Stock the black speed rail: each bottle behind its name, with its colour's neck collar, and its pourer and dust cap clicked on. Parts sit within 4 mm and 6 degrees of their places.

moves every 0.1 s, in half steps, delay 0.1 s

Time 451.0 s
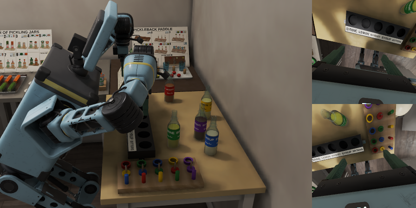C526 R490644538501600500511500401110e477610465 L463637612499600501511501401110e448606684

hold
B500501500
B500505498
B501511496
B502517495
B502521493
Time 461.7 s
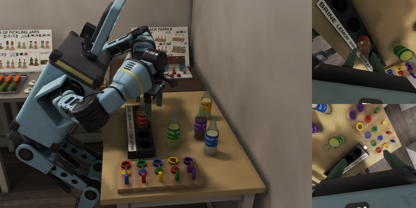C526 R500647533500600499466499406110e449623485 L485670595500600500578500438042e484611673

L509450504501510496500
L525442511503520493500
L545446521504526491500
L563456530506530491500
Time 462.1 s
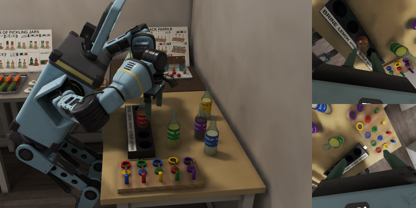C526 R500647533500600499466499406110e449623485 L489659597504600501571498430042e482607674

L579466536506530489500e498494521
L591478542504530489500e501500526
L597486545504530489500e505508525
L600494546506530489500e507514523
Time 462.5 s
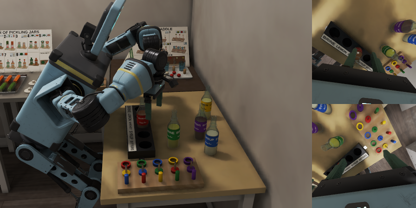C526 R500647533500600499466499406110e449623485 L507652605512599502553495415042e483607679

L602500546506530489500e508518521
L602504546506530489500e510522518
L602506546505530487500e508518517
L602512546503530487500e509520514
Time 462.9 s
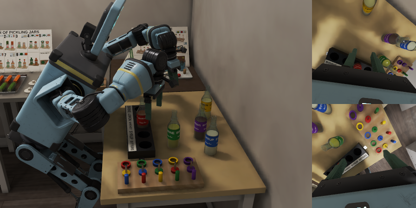C526 R500646533500600499466499406110e449623485 L529652615521598502532495405042e485611683

L601514544503530487500e510524510
L601516544506530489500e509526502
L597516543506530489500
L590516538503530487500
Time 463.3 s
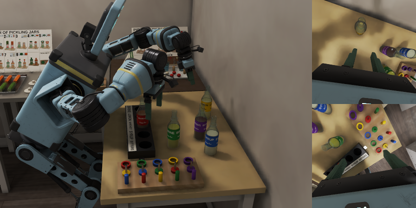C526 R500647533500600499466499406110e449623485 L551656625529596500509497400042e487617683

L578514533503530487500
L565514527504528489500
L546510517504520491500
L522504508503510495500
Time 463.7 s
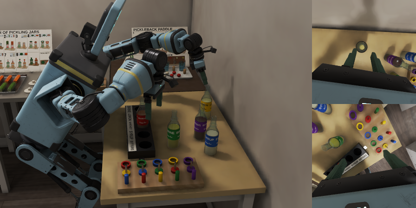C526 R500647533500600499466499406110e449623485 L567659632535593495488500401042e489622682

hold
L500500500500500498500
L500500500
hold
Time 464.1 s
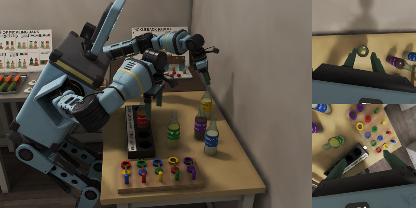C526 R500647533500600499466499406110e449623485 L569659632537593495485501401042e489622682

L500508498
L501528494
L503544493
L504546497e505516505
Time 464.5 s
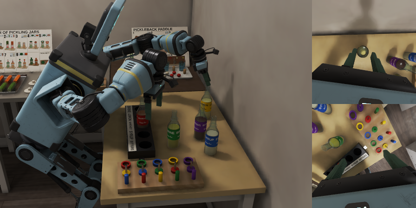C526 R500646533500600499466499406110e449623485 L569663632537593495485501401042e489625683

L502536500e502510508
L500522500
L500510500
hold
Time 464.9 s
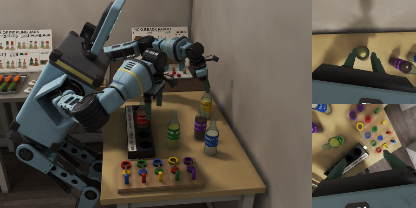C526 R500646533500600499466499406110e449622485 L569670632537593495485501401042e490627684

L500500500
L500500500500500500460
L500500500500500500460
L500500500500500500460
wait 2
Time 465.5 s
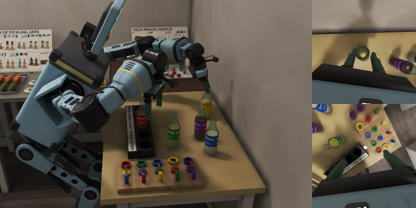C526 R500647533500600499466499406110e449623485 L569670632537593495485500401030e490627684

L500500500500500500470
hold
hold
L496492499
L485472497
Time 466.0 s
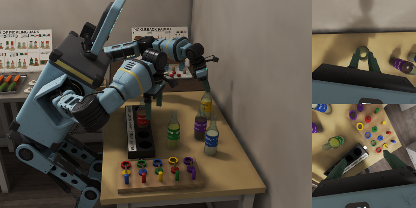C526 R500647533500600499466499406110e449623485 L569670631537593495485501401025e490627684

L470454494
L447452491
L426460487e484462542
L411466484498500500500
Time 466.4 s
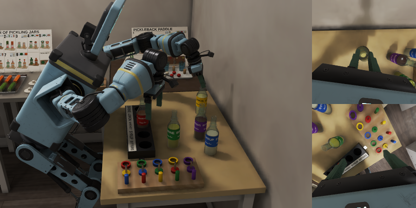C526 R500647533500600500466499406110e449623485 L558661630537593495485501401025e487620690

L402474482
L396480481
L392484480e482472530
L391488478e481470525
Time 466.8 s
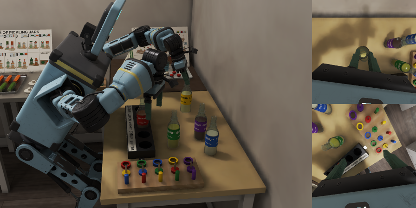C526 R500647533500600500466499406110e449623485 L536657626537593494485500401025e484614699

L391492478e484474513
L392496480e487476507
L392498480e488476501
L391498478e489476494
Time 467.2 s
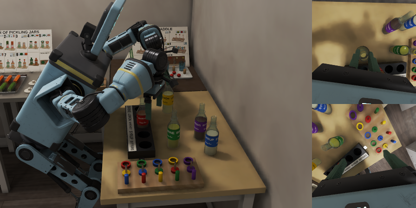C526 R500647533500600500466499406110e449623485 L512656622537593495485500401025e481609701

L393500478e501494485
L399500478e506500480
L410502482e501492477
L425502485e495482478
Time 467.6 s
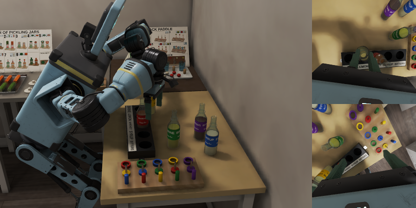C526 R500647533500600499466499406110e449623485 L491656617537593494485500401025e481607697

L447500489
L474498495
hold
hold
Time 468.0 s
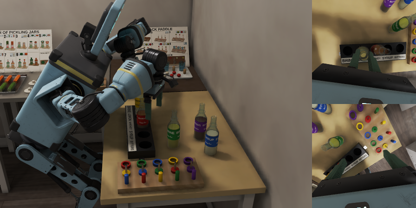C526 R500647533500600499466499406110e449623485 L484656616537593495485500401025e480605695

hold
L502508498
L505518497
L504522497
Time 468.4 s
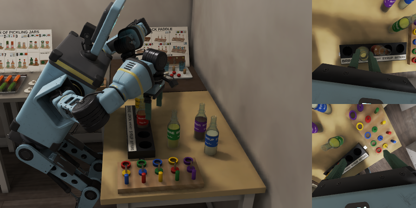C526 R500647533500600499466499406110e449623485 L484659616537593495485500401025e481606694

L500522498
L500526500
L500528500
L500528500
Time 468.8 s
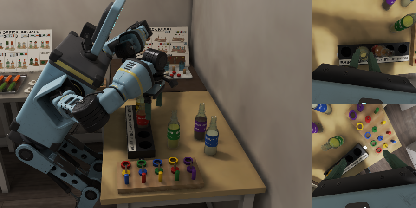C526 R500647533500600499466499406110e449623485 L484665616537593494485500401025e482609694

L498524500
L498516500
L500510500
hold
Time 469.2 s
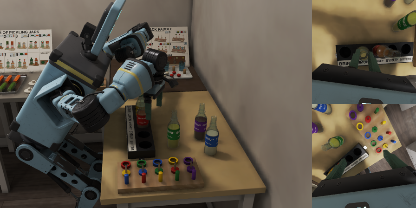C526 R500647533500600499466499406110e449623485 L484669616537593494485500401025e483611693

L500502500
hold
hold
L500498500
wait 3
R517508521500510500460 L500500500500500500517
R534516546500520500460 L500496500
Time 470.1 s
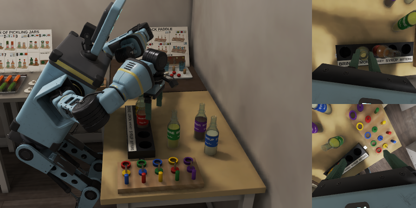C526 R500647534500600500465500406110e450622486 L484669616537593494485500401027e483611693

R551524567500522500460 L501474504
R560526579502520500460 L502448510498496502500
R563530585502520500463e564486562 L505434532498490509500
R562528583500522498500 L510434557498488511500
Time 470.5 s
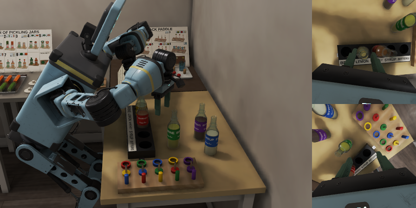C526 R512652549499600500451500413070e463620498 L485661617536593495487499401042e481608698

R554524572500522498500 L515446581499486513500
R543520556502520500500 L516460597499484513500
R525512530 L519470602499484513500e464514591
R508502509500504498500 L520478606501484512500e461518586
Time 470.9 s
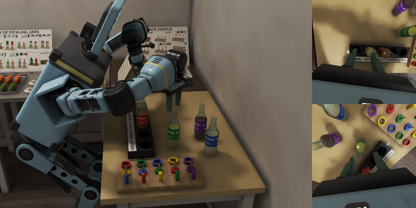C526 R523657563499600501438500422042e472620508 L488650636528596497499497400042e474609716

R500498500 L518486607501484512500e458524584
L520492606499484513500e457530578
L521496608499484513500e454532573
L521498608501484512500e454532565
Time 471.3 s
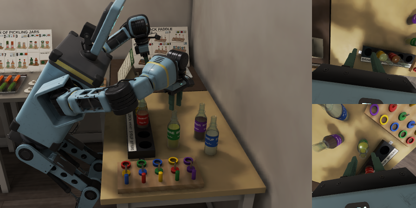C526 R523657563500600500437500422042e472620508 L493647659518598499511496401042e465616734

L521500608501486512500e455534559
L520502606501486512500e457532550
L521502608501484512500e456526544
L520502604501484512500
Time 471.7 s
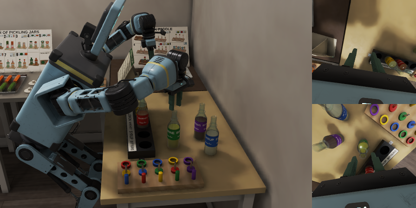C526 R523657563500600500437500422042e472619508 L497647683509600499522497403042e455623746

L517502588499484513500
L512504567501486512500
L508502537502492508500
hold
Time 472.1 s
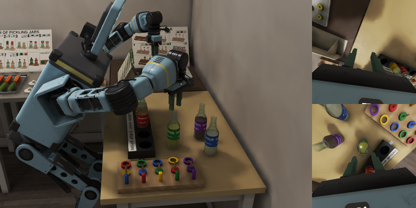C526 R523657563500600500437500422042e472619508 L500648700500600499533499406042e451626750

hold
hold
R498524509
R497548515
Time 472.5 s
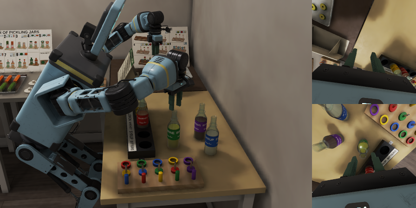C526 R523657563500600500437500422042e472620508 L501648701500600500533500406042e451626750

R498554511
R501546504
R500532500
R500514500
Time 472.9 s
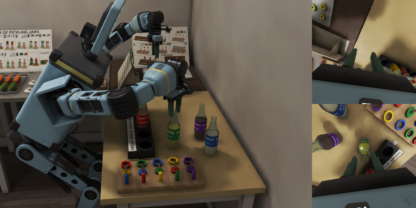C526 R523668565500600500437500422042e473625507 L501648701500600500533500406042e451626750

R500504500
hold
R500500500500500500460
R500500500500500500460
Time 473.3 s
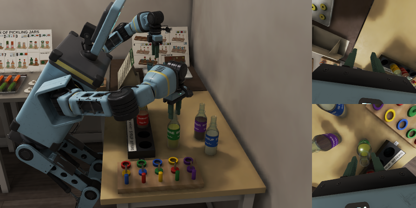C526 R523669565500600500437500422037e473625507 L501648701500600500533500406042e451626750

R500500500500500500463
hold
R498496502
R496478511e500482508
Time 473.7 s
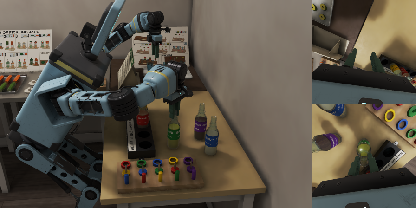C526 R522669565500600500437500422024e473625507 L501648701500600500533500406042e451626750

R491458526
R484452548
R474458569
R469466586
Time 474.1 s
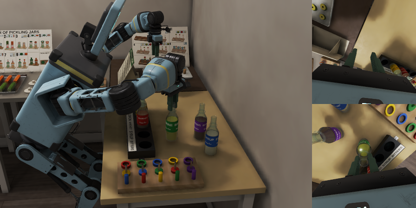C526 R519661575500600500437500422024e475619513 L501648701500600500533500406042e451626750

R465472597e521472561
R462480602e520472567
R462484602e519476572
R462488602500498500500e516476576
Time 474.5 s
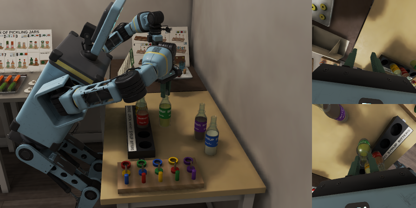C526 R511656597500600500437500422024e480614528 L501648701500600500533500406042e451626750

R462490602
R463492604
R462496602
R454498593
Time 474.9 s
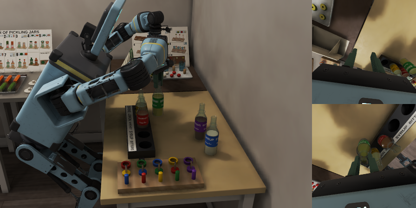C526 R503655620500600500438500422024e483611547 L501648701500600500533500406042e451626749

R444498583
R434498565e490480549
R428498546
R432498529
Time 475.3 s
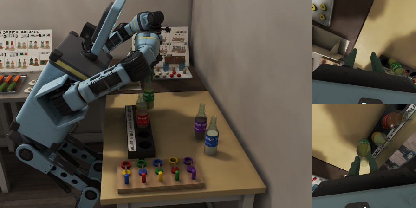C526 R489655635500600500438500422024e481607559 L501648701500600500533500406042e451626750

R446500517
R469498507
hold
hold
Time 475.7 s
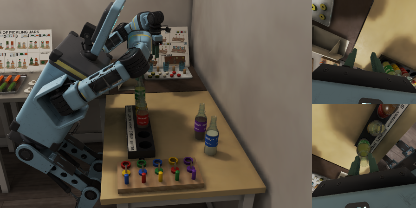C526 R481655637500600500438500422024e481606560 L501648701500600500533500406042e451626750

hold
hold
R500510500
R500522502
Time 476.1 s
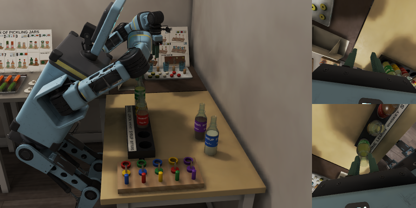C526 R481656637500600500438500422024e481606560 L501648701500600500533500406042e451626750

R500524500
R500522500
R500526500
R500528500
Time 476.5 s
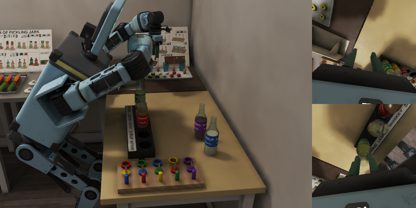C526 R481662637500600500438500422024e482609560 L501648701500600500533500406042e451626750

R500526500
R498522500
R498516500
R500510500
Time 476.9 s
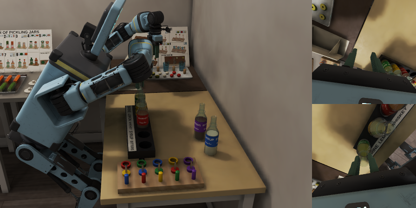C526 R481668637500600500438500422024e483612560 L501648701500600500533500406042e451626750

hold
hold
R500504500500500500517
hold
hold
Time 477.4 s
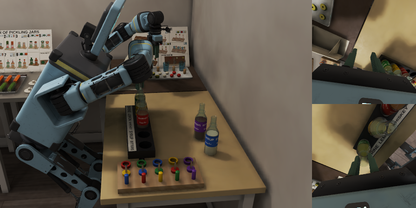C526 R481669637500600500438500422032e484612560 L501647701500600500533500406042e451626750

R500500500
R500496500
R502480498e493484495
R507464494500498500500
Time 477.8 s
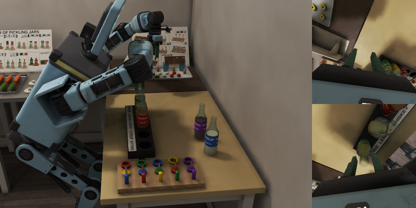C526 R481668637500600500438500422041e483611560 L501648701500600500533500406042e451626750

R521460483498496498500
R539466471497494495500
R559472459497492495500
R571478448497492495500
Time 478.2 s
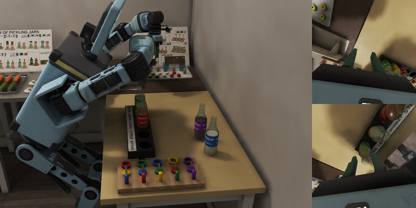C526 R488660633503600499441500419041e482609556 L501648701500600500533500406042e451626750

R579484440497494495500
R585488437497492495500
R588492434497492495500e500506461
R588496434497492495500e499506465
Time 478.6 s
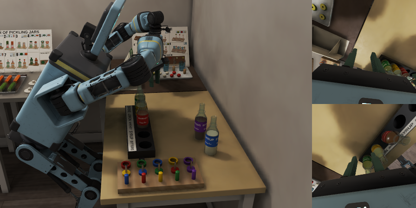C526 R505656620506600497446501416041e483610546 L501648701500600500533500406042e451626750

R588498434497492495500e500508469
R590500434496494493500e503514475
R590500434496494493500e504514481
R588504434497492495500
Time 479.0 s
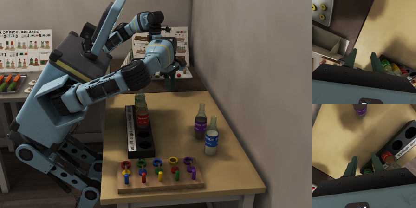C526 R525656605511599495450501413041e483613540 L501648701500600500533500406042e451626750

R589504436497492495500
R585506439496492493500
R580504442496492493500
R573504448496494493500
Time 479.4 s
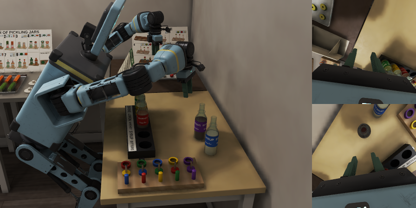C526 R544657591515599493456501410041e484617539 L501648701500600500533500406042e451626750

R560504457497494495500
R544504468497494495500
R525502484
R507500496
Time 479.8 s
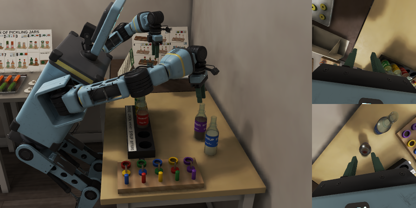C526 R556658582519598492460500408041e486619541 L501648701500600500533500406042e451626750

hold
hold
R500522500
R498544500
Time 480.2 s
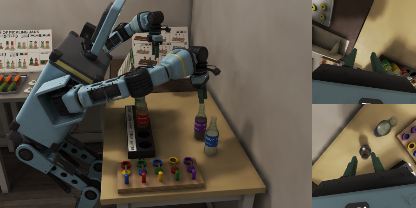C526 R556658582519598492460500408041e486620540 L501647701500600500533500406042e451626750

R498548500
R498540500
R498526500
R500512500
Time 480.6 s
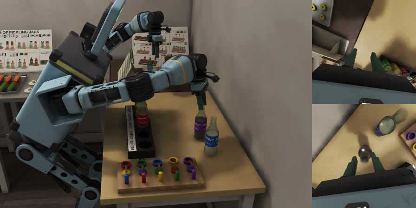C526 R556668582519598492460500408041e486624538 L501648701500600500533500406042e451626750

hold
R500502500
R500500500500500500460
R500500500500500500460
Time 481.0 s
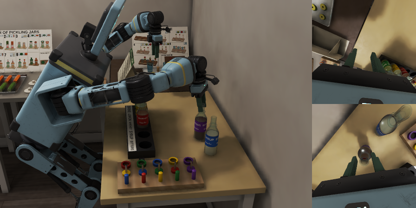C526 R556668582519598492460500408041e486624538 L501648701500600500533500406042e451626750

R500500500500500500460
hold
R498496500
R491480498
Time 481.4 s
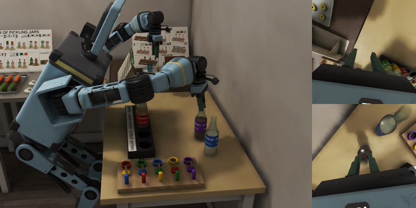C526 R556668582519598492460500408025e486624538 L501648701500600500533500406042e451626750

R482460492
R464452483
R444456475e474468446
R427464466e465468430
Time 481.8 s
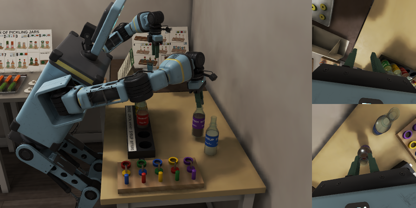C526 R550661579519598492460500408025e483619530 L501648701500600500533500406042e451626750

R418472460
R409480458
R403482455
R398486454
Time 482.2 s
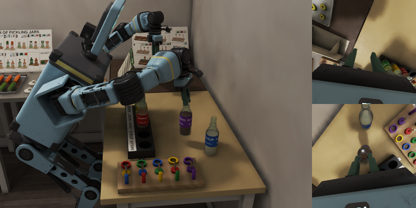C526 R531656571520598492460500408025e473615513 L501648701500600500533500406042e451626750

R400490454e444496428
R403494455e440498431
R405496457e442504437
R412496459e445508444
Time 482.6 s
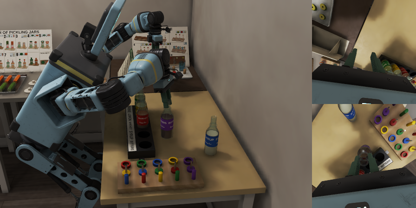C526 R510655561520598492460500408025e461616497 L501647701500600500533500406042e451626750

R421498464e449510453
R437500470e457510462
R452500477
R473498487500498500500
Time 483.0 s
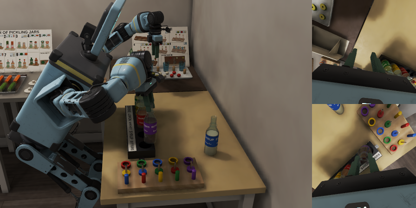C526 R494655553519598492460500408025e451618489 L501647701500600500533500406042e451626750

hold
hold
hold
R496510501
